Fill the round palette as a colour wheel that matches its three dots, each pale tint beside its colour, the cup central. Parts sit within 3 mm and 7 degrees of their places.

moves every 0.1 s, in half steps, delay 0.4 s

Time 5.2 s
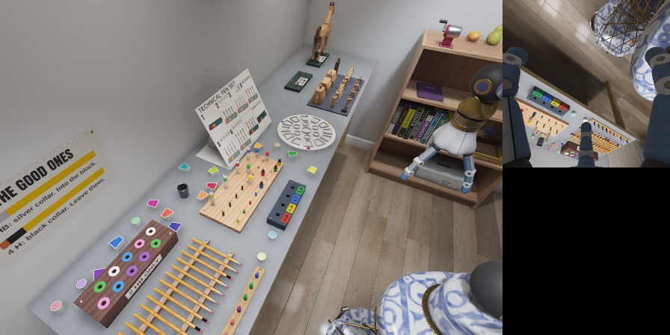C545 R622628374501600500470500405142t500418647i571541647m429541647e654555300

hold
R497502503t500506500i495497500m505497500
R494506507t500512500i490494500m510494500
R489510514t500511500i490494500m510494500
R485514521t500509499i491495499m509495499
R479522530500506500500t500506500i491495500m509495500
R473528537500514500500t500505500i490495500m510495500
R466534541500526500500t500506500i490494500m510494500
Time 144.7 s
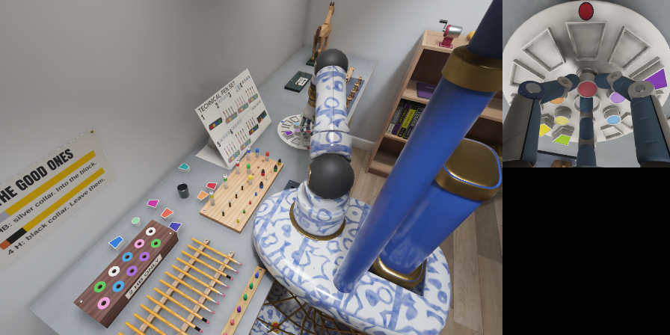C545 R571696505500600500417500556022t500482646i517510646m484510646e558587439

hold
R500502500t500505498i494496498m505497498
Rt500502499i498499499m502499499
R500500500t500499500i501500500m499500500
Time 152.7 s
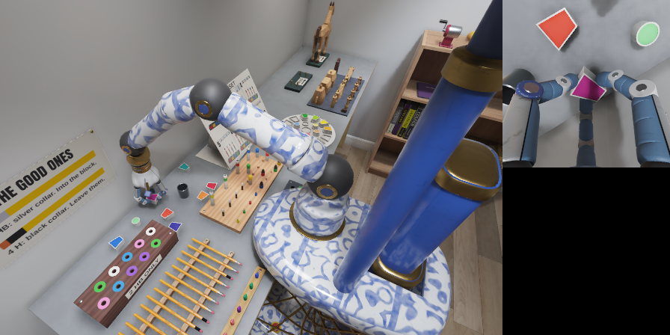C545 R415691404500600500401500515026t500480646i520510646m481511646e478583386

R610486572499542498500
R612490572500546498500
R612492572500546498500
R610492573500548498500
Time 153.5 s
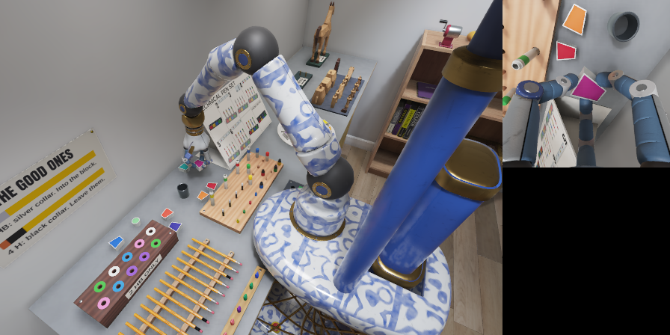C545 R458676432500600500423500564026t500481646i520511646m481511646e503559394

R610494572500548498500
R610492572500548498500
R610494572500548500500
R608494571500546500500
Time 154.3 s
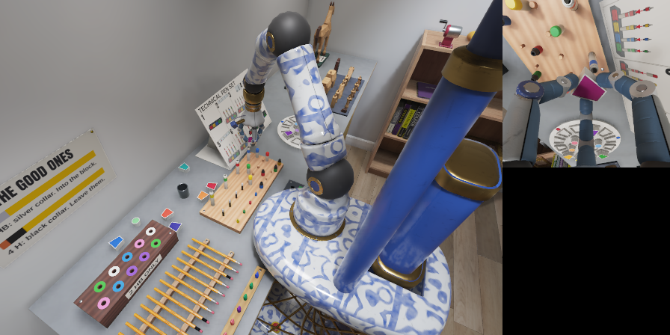C545 R506673464499600500485500599026t500481646i519511646m481511646e521555405

R609510569500542498500
R605524568502540499500
R593546559502534499500
R573566548502526500500
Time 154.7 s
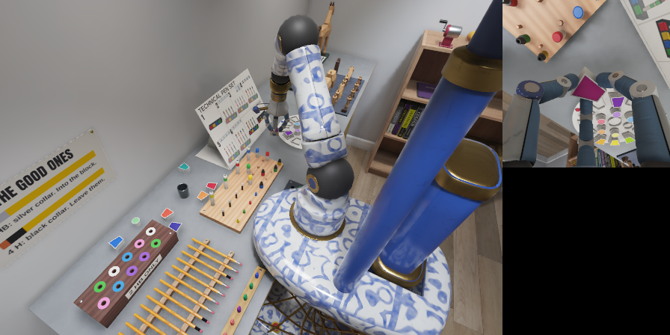C545 R531673479499600499521501598026t500481646i519511646m481511646e527559415

R546572532502518500500
R523568516502512499500
R507552504502506499500t500504498i491496497m510498497
R500534500
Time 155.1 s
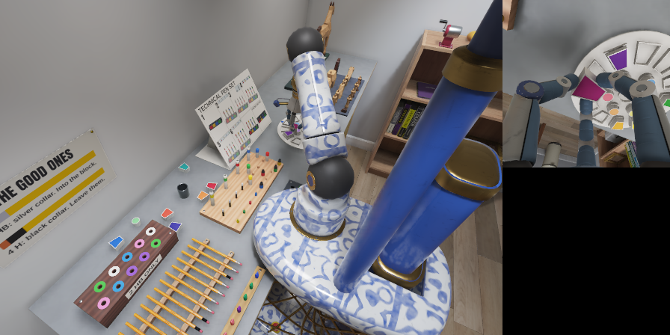C545 R552680493500600499547501588026t500481646i519512646m481511646e535569427

R498518500
hold
hold
hold
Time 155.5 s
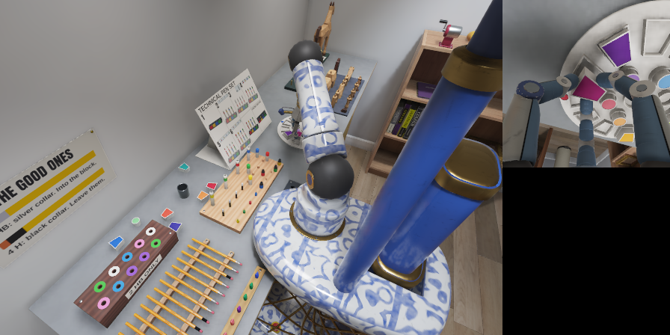C545 R557693496500600500554500584026t500481646i519512647m481512646e538579435

hold
R499502498500502500500
R497508497500506500500
R497514497
R498516500i490496496m509496496
R500512500
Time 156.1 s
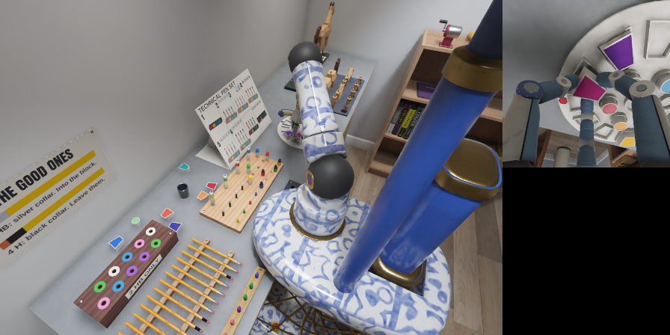C545 R557695496500600500554500584027t500481646i520512647m481512647e538581436

R500508500
hold
hold
hold
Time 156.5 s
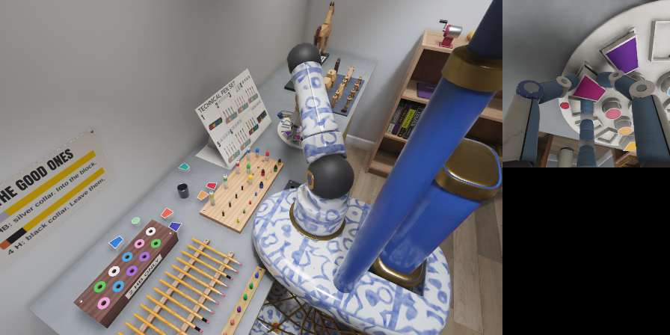C545 R556698496500600500556500583026t500481646i520512647m481512647e538582437

Rt500502499i495498498m505498498
Rt500499500i499500500m501500500
Ri501500500m499500500
Rt500498500i501501500m499501500
Rt500498500i502501500m498501500
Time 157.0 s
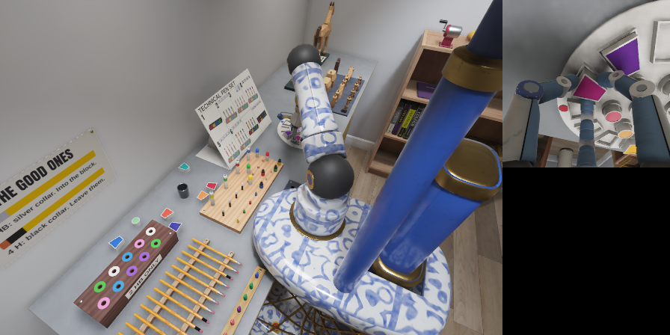C545 R556699496500600500556500583026t500481646i520512647m481512646e538583437

Rt500497500i502502500m498501500
Rt500497500i503502500m497502500
Rt500496500i501501499m499500499
Rm499500500
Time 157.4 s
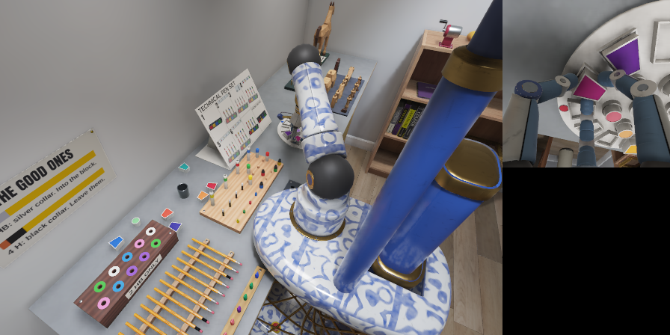C545 R556699496500600500556500583030t500479646i521512647m480513647e538583437

hold
R500490500t500499500i500499500
R500474500
R495450495500498500500
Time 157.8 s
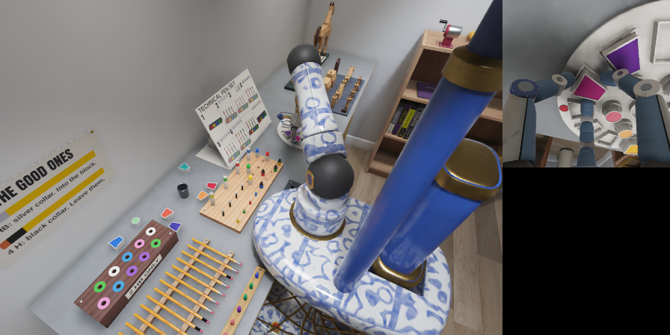C545 R556699496500600500556500583036t500475646i524514647m478514646e538583437

R484424488e481452467
R460416468500494500500
R432424447498488500500
R412444430498484500500
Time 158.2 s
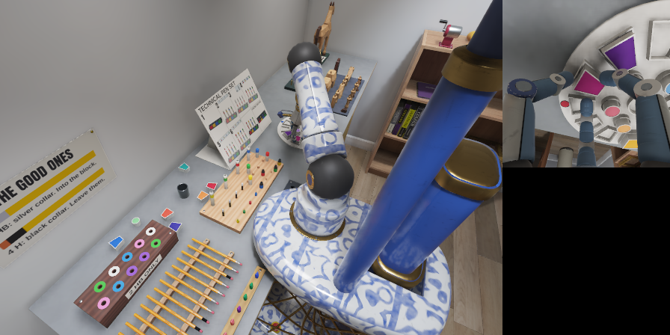C545 R556695496500600500556500583037t500474646i523513646m477514647e538581436

R402468421498480500500
R397486416498478500500
R393496415498476500500
R393502415498472500500
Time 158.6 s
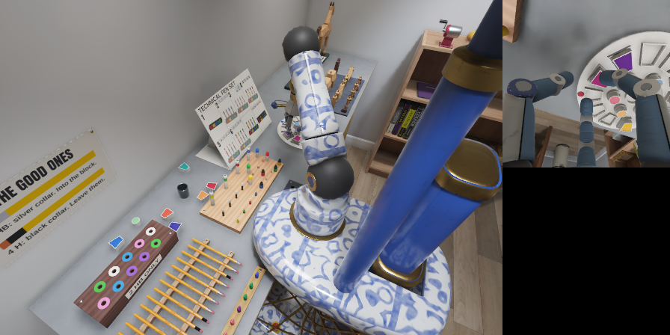C545 R545678487500600501551499586037t500474646i523513646m477514647e532568426

R395504415498472501500
R397502416498472501500
R397502416498474500500
R395502415498472500500
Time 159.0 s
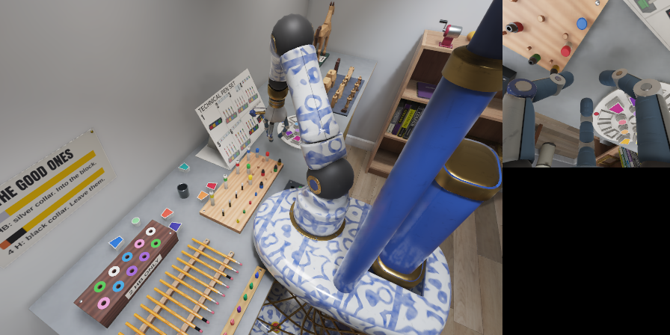C545 R523675469501600501535499594037t500474646i523513646m477514647e524557411

R395504415500472500500
R397504416500472502500
R395504415498472501500
R395504415498472501500
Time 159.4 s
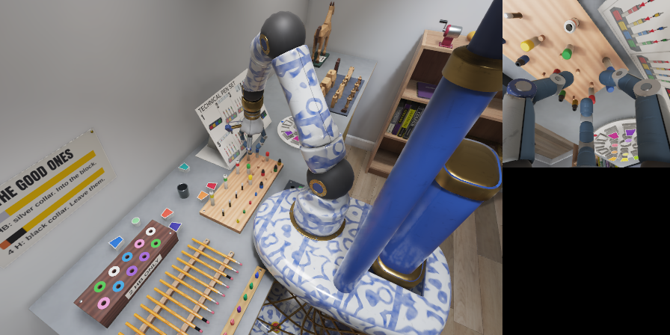C545 R500676450501600500514499599037t500474646i523513646m477514647e517553399

R396504418500474502500
R397504416500474500500
R397504416500472500500
R395504415500472502500
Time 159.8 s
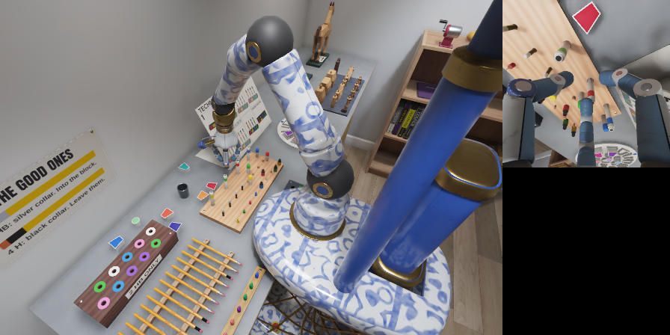C545 R477677432501600500493500600037t500474646i523513646m477514647e509553390

R396504418498476501500
R402512421498478501500
R408524427500482502500
R426538439500486502500
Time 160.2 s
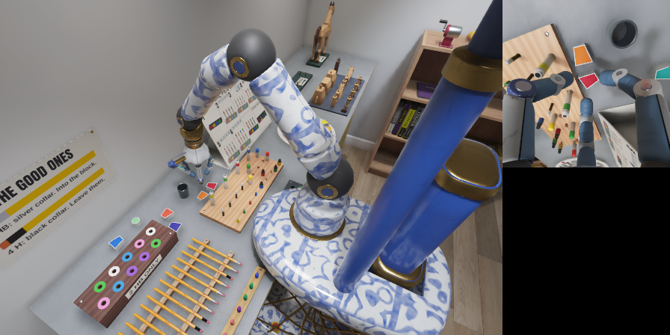C545 R454678413501600501472499596037t500474646i523513646m477514647e500556381

R450550459500490502500
R472552479500494502500
R489542493
R498526500
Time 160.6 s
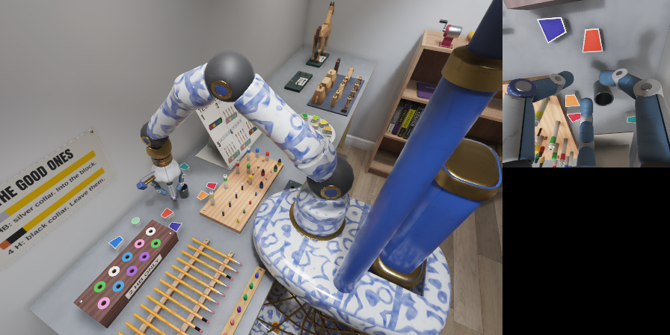C545 R433682396501600500458500591037t500474646i523513646m477514647e490563374

hold
R502502500
hold
hold
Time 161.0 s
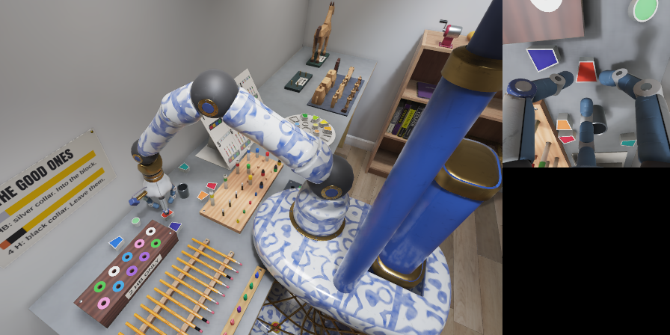C545 R427692392501600500454500589037t500474646i523513646m477514647e482572372

R497502514t500498500i501501500m499500499
R492508525m499500499
R492514527m499500500
R493518521
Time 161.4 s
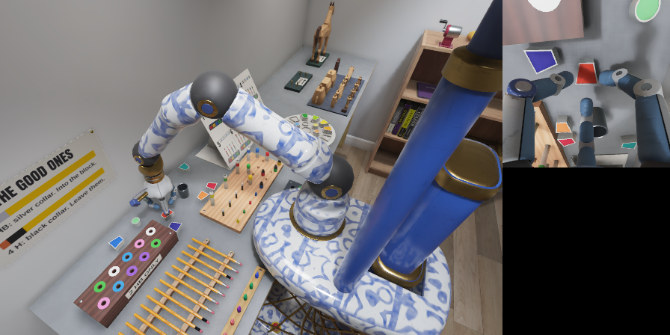C545 R427693392500600500454500589037t500474646i523513646m477514647e482572372

R497520514
R499518504
R500514500
R500508500
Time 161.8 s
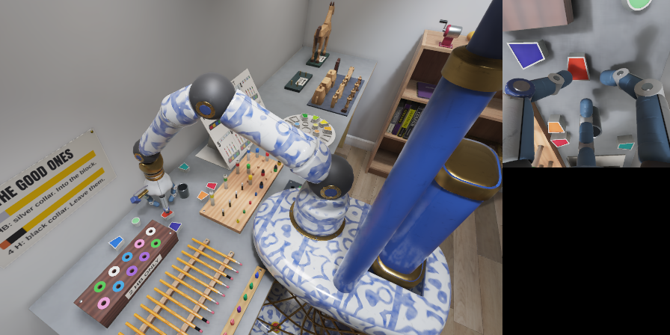C545 R426695397500600500455500589040t500472646i524514646m476514646e480575375

R495504503
R489502504
R487502503t500499501
R491502502
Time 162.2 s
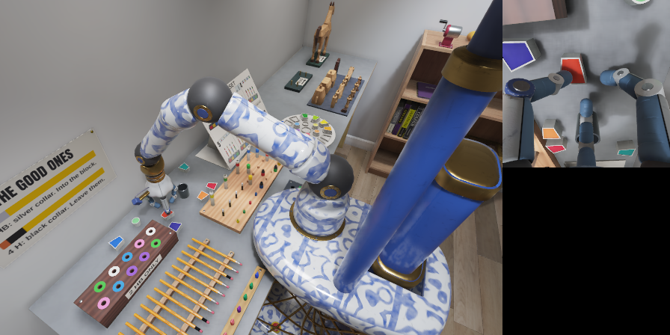C545 R426699398500600500454500589040t500472646i524514646m476514647e479578376

R495502503
R498502501
Rt500499501
hold
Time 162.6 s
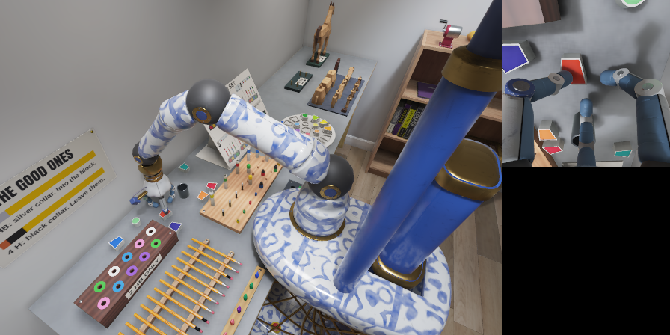C545 R423699398500600500454500589040t500472646i524514646m476514647e478579377

hold
hold
Rt500498501
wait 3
R500496500
R500490500
R501488494
R505490489t500501499
R507494479500498500500
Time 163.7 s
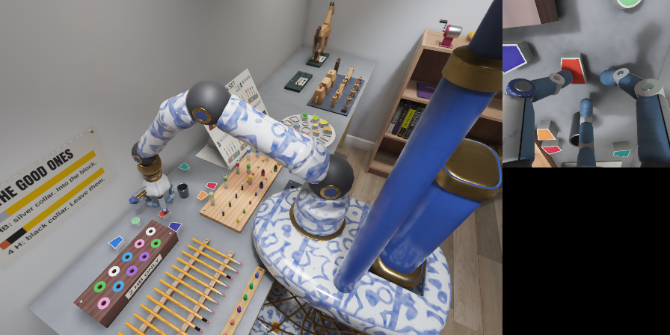C545 R423698399500600500454500589040t500472647i524514646m476514647e478580377

R508500475
R507508479500498500500
R503514488
R501518494
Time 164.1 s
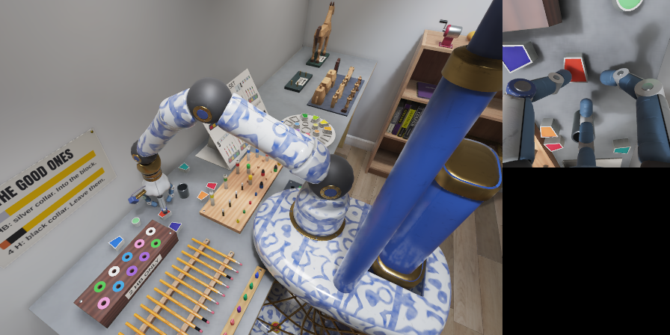C545 R423697397500600500454500589041t500471647i524514646m476514647e479578376

R500518498
R500514500
R500510500
hold
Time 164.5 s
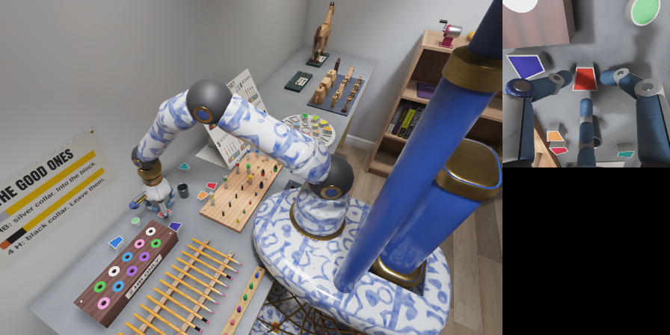C545 R425698393500600500453500588040t500472647i524514646m476514647e479577374

hold
hold
Rt500505500i496498500m504497500
hold
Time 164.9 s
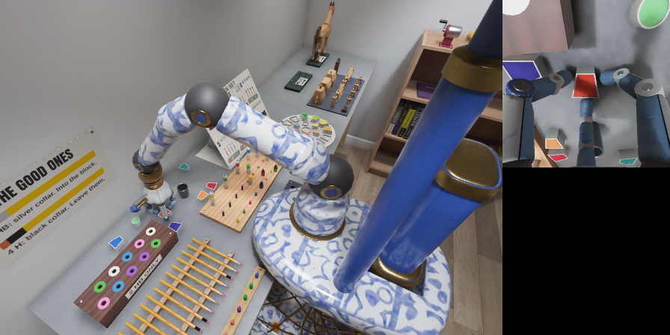C545 R425701393500600500453500588040t500472647i524514646m476514647e477579374

Rt500505500i496498500m504497500
Rt500505500i496498500m505498500
Rt500505500i496498500m505498500
Rt500501499i499499499m502499499
Rt500503498i494496497m505496497
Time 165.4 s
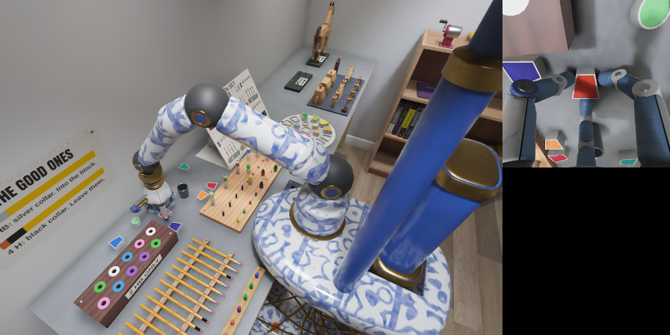C545 R425701393500600500453500588032t500476647i521512646m479512647e477579374

Rt500506497i491494496m508494496
R502490500i492495496m508495496
R502472500
R507448504500502500500i493496497m507497497
R516424510500504500500
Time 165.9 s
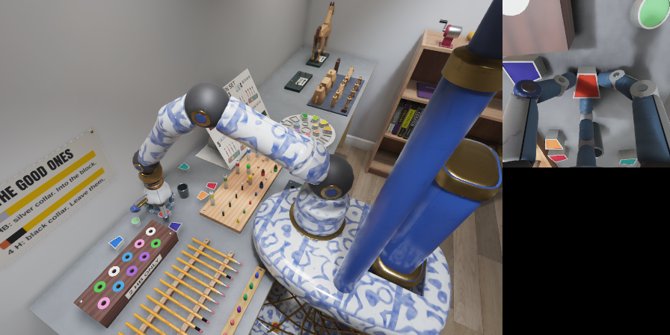C545 R425701393500600500453500588029t500478646i520512646m481511647e477579374

R537412525500510500500
R566414542500518500500
R587430558500526498500
R601454567499532498500
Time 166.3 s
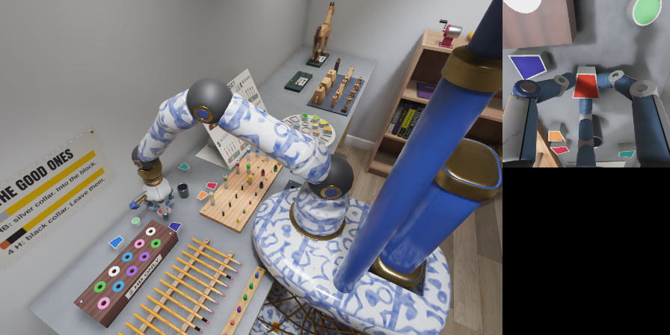C545 R425695393500600500454500589027t500478646i519511646m482510646e480575374

R608474571499536498500
R614486574500540498500
R614494572500544498500
R612498572500546498500
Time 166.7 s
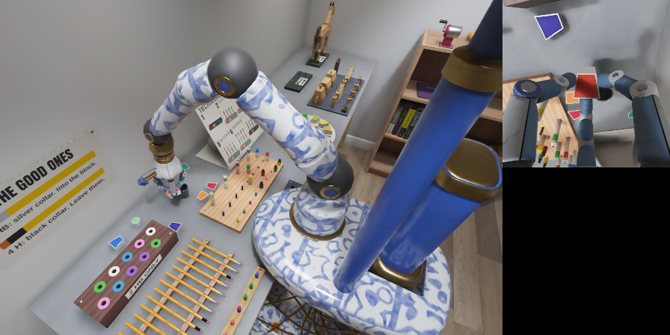C545 R438678402499600501465499594027t500478646i519511646m482510646e493560375

R612500574500548498500
R612500574500546498500
R612500572500546498500
R612500572500546498500
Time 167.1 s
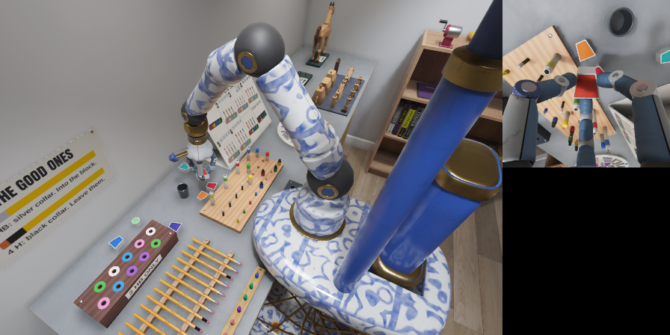C545 R463674417499600500495500600027t500478646i519511646m482510646e505552380

R612500572500546498500
R612500574500548498500
R612500574500548500500
R610502572500546500500
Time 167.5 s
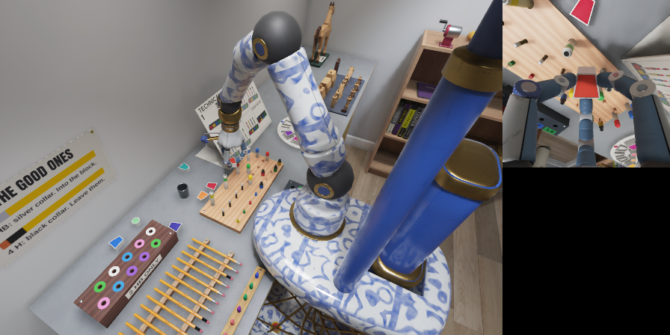C545 R487674433500600500530500595027t500478646i519511646m482510646e513549387

R612502572500546498500
R612500574502546499500
R610502572502546499500
R610502572500546498500i493495497m506495497
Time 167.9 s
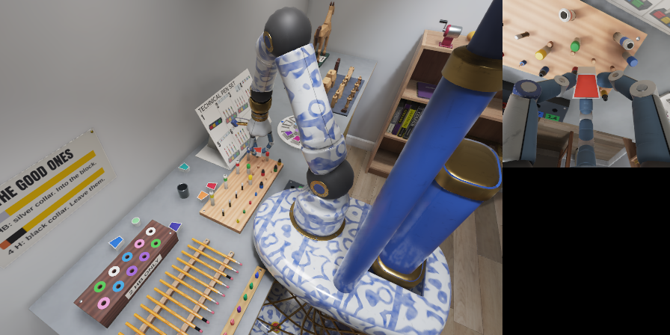C545 R512674449499600500562501578027t500478646i519511646m482510646e519550396

R610502572500546500500
R612502572502544500500
R613504570502542499500
R611512570500538498500
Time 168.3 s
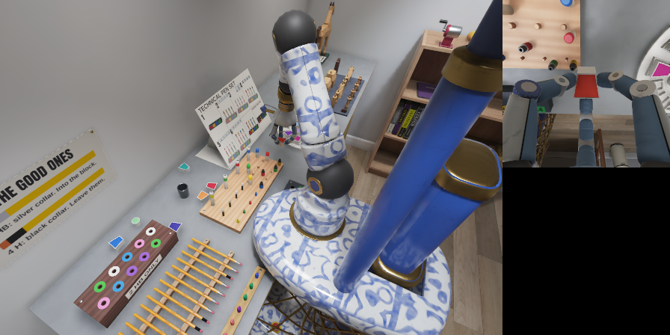C545 R537674465500600500586500552027t500478646i519511646m482510646e524555408

R601528567500532500500
R589546558502528500500
R568560543502522499500
R539568526502514499500
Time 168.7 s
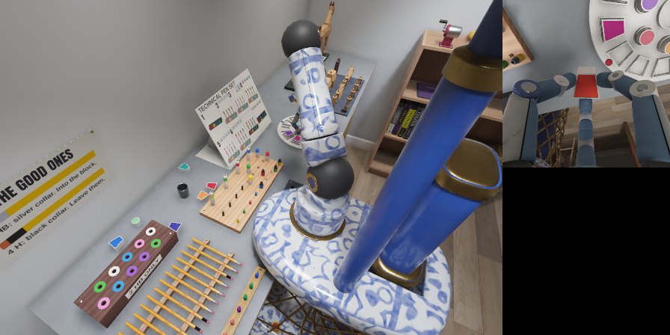C545 R561675481500600500598500520027t500478646i519511646m481510646e532564422

R515560514502508499500
R503544505
R500526500
R498512500
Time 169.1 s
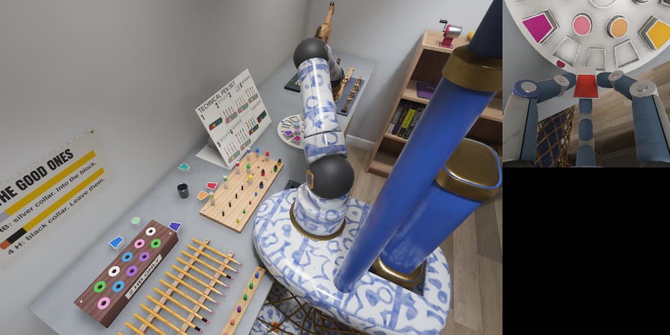C545 R581684493500600499600500498027t500478646i519511646m481510646e543579436

R498502500
hold
hold
Rt500507497i494494497m506497497
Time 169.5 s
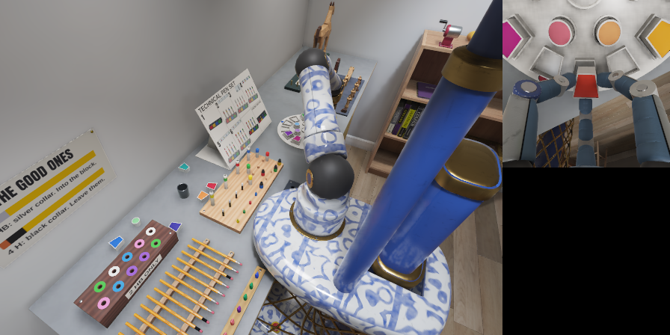C545 R583694495500600500600500495027t500478646i519511646m481510646e545586440

R500500500
R498504500500498500500
R499510498500496500500
R499514498
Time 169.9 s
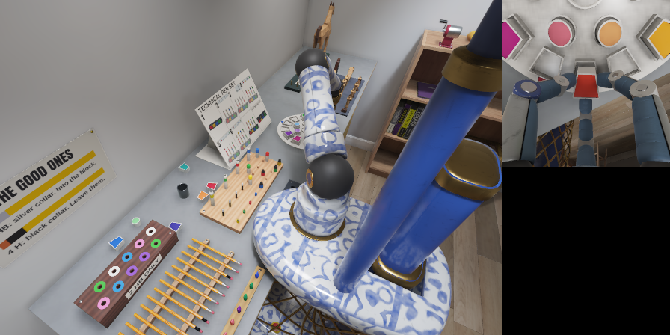C545 R583695495500600500600500495027t500478646i519511646m481510646e545586440

R500516500
R500514500
R500508500
R500504500
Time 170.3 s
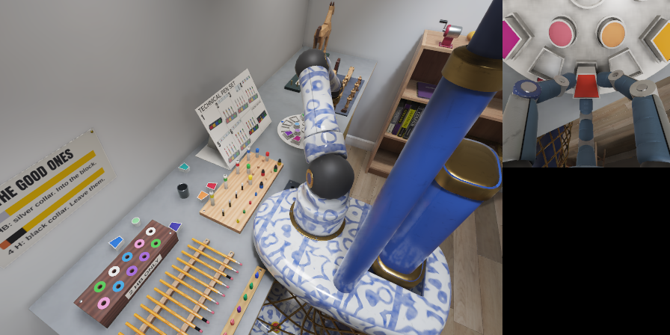C545 R583696495500600500600500496027t500478646i520511646m482510646e545587440

Rt500504498i495496498m502498499
hold
Rt500505498
Rt500504499i497497499
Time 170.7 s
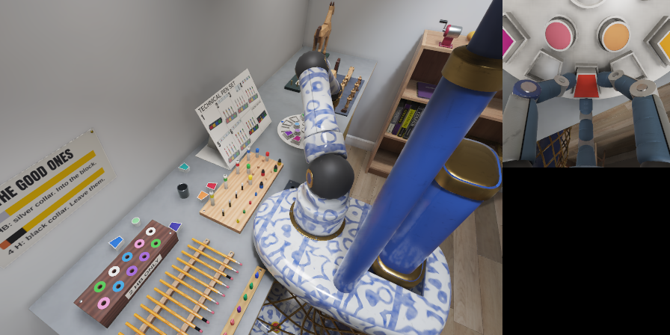C545 R583699495500600500600500497027t500478646i520511646m482510646e545589441

Rt500501500i499499500m501499500
Rt500499500i501500500m499500500
Rt500499500i501501500m499501500
Rt500498500i502501500m498501500
Rm498501500
hold
Rt500499500i501501500m498502500
R500496498t500499500
R500480498t500499500
R497460497t500499500
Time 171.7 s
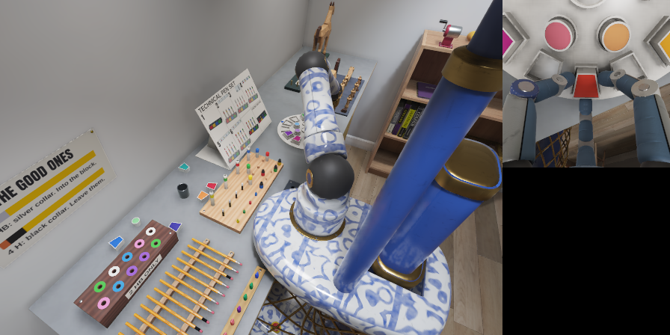C545 R583699495500600500600500497033t500475646i522512647m479511646e545589441

R480438487500498500500
R458428469500496500500e460438462
R426442449500490500500e444430450
R403462432500482500500e438430440
R391480423498474500500e442436435
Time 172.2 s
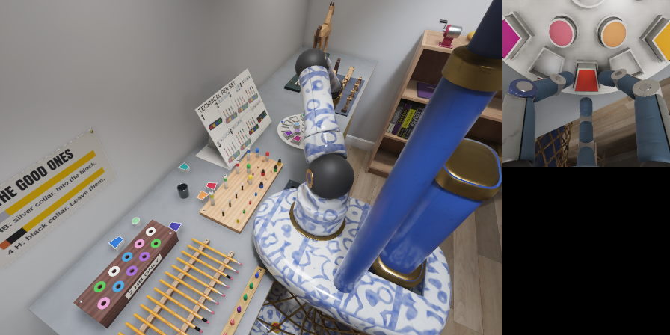C545 R583695495500600500600500497036t500474647i523513647m478513646e544586439

R388488420498466500500e450444435
R387492422498458500500
R387492422498450500500
R388490420498446501500
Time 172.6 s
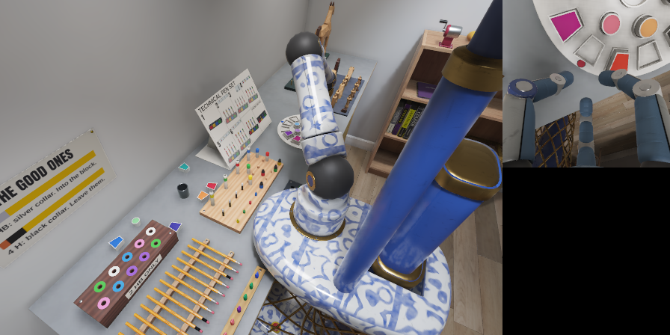C545 R568682485500600501600500504036t500474647i523513647m477513646e534571428

R388490420498442501500
R387492422498440500500
R389492424498440500500
R389490424498438500500
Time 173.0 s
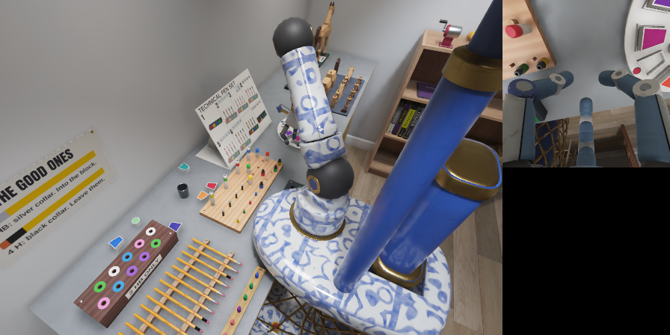C545 R544680467501600501594499535036t500474647i523513647m477513646e524559413

R389490422498438500500
R387494422498438501500
R387494424500440502500
R389494424500440502500
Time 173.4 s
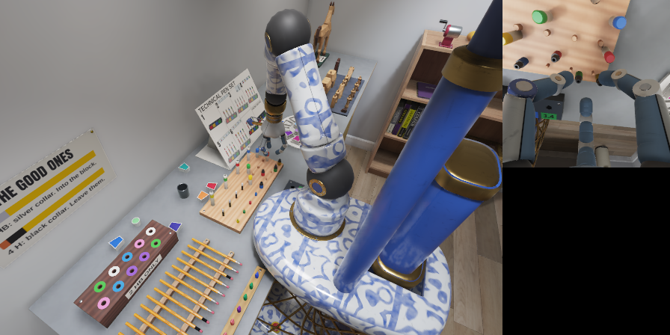C545 R519678450500600501569499572036t500474647i523513647m477513646e519552399

R389496422498438501500
R389498424498438501500
R389498424500440502500
R387498422500440500500
